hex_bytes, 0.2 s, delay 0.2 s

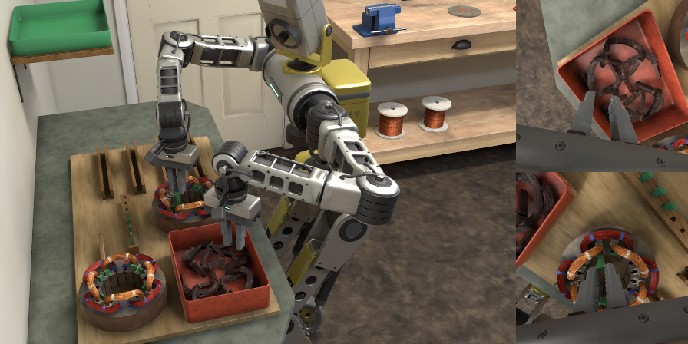R -213 888 1301, 0 100 0, -95 0 32, 11. L -61 856 1047, 0 100 0, -87 0 49, 21. Base. Camera 1028, -1 54 84, 100 1 0

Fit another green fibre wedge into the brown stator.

80780A8617F48087FFFFF800800800800800800CFD800800800
